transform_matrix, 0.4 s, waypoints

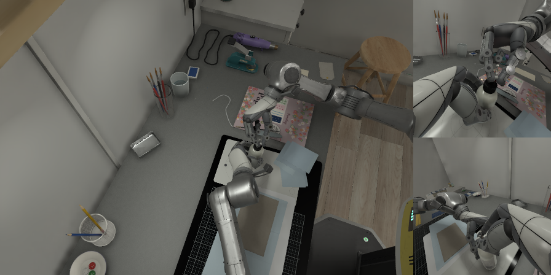R 551 -171 144, -37 60 -71, 85 53 0, 0, tips 16 38 134, 18 56 135, 7 48 73, -11 44 64. L 557 -171 64, -39 -62 -69, -85 53 0, 42, tips 13 -19 134, 25 -76 136, 7 -77 135, -11 -71 131. Camera 556 290 964, 17 -45 -88, -94 -35 0
right matrix: -0.375 0.849 -0.373 0.551 0.598 0.528 0.602 -0.171 0.708 0.003 -0.706 0.144; gripper: 0.000; thumb: 0.016 0.038 0.134; index: 0.018 0.056 0.135; middle: 0.007 0.048 0.073; ring: -0.011 0.044 0.064
left matrix: -0.367 -0.846 -0.386 0.557 -0.579 0.533 -0.618 -0.171 0.728 -0.003 -0.685 0.064; gripper: 0.042; thumb: 0.013 -0.019 0.134; index: 0.025 -0.076 0.136; middle: 0.007 -0.077 0.135; ring: -0.011 -0.071 0.131

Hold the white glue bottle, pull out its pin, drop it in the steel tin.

right matrix: -0.374 0.849 -0.373 0.552 0.598 0.528 0.603 -0.171 0.709 0.003 -0.706 0.150; thumb: 0.016 0.048 0.131; index: 0.020 0.047 0.132; middle: 0.007 0.048 0.069; ring: -0.011 0.046 0.060
left matrix: -0.367 -0.846 -0.386 0.557 -0.577 0.532 -0.619 -0.171 0.729 -0.005 -0.684 0.064; gripper: 0.027; thumb: 0.011 -0.050 0.126; index: 0.023 -0.061 0.132; middle: 0.006 -0.065 0.131; ring: -0.011 -0.068 0.131
